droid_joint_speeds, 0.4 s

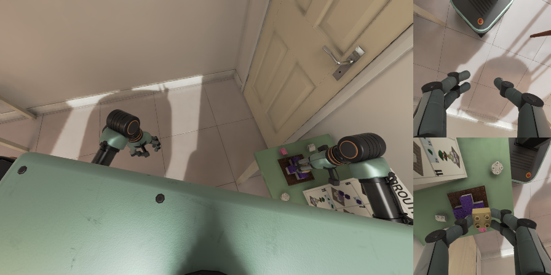R joints -13 41 123 43 -99 -83, 353 -336 877, 3 5 -100, -26 97 4, 25, tips 0 -22 145, 12 21 146, -12 21 146. L joints -18 25 125 25 -103 -34, 319 310 836, 0 0 -100, -67 74 0, 42, tips 0 30 146, 12 -29 147, -12 -28 146. Torso joints 761. Base. Camera 117 14 1501, 42 8 -90, 19 -98 0

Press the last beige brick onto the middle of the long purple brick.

[0.04, -0.06, -0.03, -0.04, -0.05, -0.04, 0.92, 0.000, 0.000, 0.000, 0.000, 0.000, 0.000, 0.000, 0.000, 0.000, 0.03, 0.00, -0.04, 0.01, 0.00, -0.02, 0.67, 0.000, 0.000, 0.000, 0.000, 0.000, 0.000, 0.000, 0.000, 0.000, 0.000, -0.002, -0.002, -0.002]
